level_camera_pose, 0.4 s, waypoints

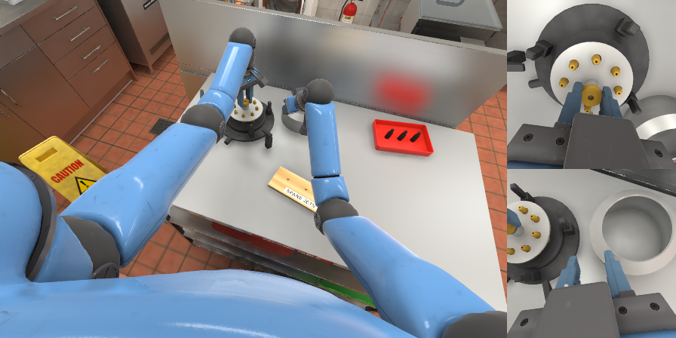R 135 580 597, -15 80 58, 97 0 25, 38. L -33 597 657, 0 100 0, 82 0 58, 29. Base. Camera 1606, 0 86 51, 100 0 0
R534645399485580558597500525038 L492649414500600500582500558029 B500500500

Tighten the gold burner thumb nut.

L492649414501600500596499472020
